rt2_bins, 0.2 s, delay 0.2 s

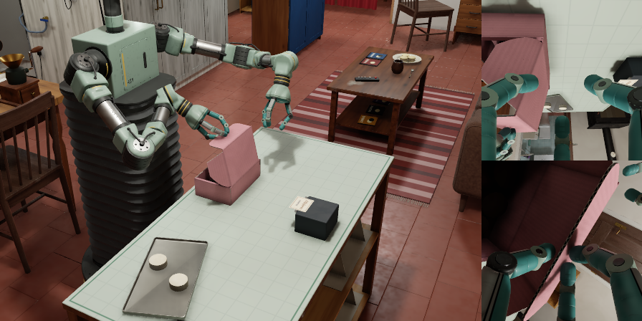R 475 -5 218, 82 21 -54, 55 -1 83, 16, tips 0 -17 147, 12 11 146, -8 13 145. L 594 157 214, 4 -55 -83, 86 44 -25, 56, tips 0 36 147, 32 -18 147, -32 -18 146. Base. Camera 1350 -1463 1097, -42 76 -50, 88 48 -1

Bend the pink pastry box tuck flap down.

0 126 124 145 126 151 136 134 128 128 128 123 126 129 122 129 127 128 128 128 128 128 128 153 128 128 128 128 128 128 128 128 128 128 128 128
